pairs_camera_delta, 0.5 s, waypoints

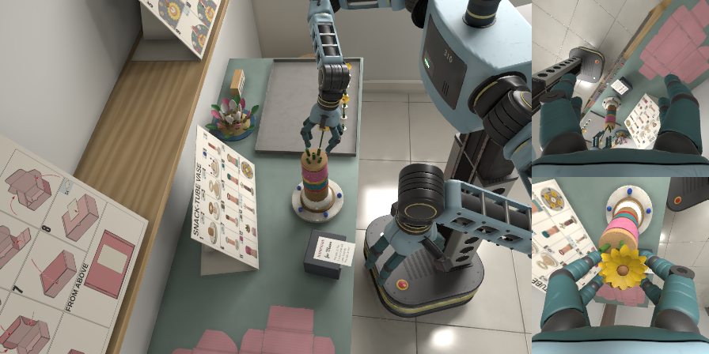R 157 -103 1329, -8 70 71, 96 24 -13, 47, tips 19 -31 132, 19 32 131, -19 30 132, -19 -29 131. L 262 147 858, 14 56 81, -88 45 -16, 112, tips 19 66 131, 19 -66 131, -19 -66 131, -19 66 131. Base. Camera 1362, -14 -56 -81

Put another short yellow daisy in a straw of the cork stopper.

R: position x=+1 y=-15 z=-14 grip=+3 thumb thumb_x=+0 thumb_y=-2 thumb_z=-1 index index_x=+0 index_y=+1 index_z=+0 middle middle_x=+0 middle_y=+4 middle_z=+0 ring ring_x=+0 ring_y=-4 ring_z=+0 | L: position x=+0 y=+0 z=+0 | base forward=+0 left=+0 turn_left=+0.0
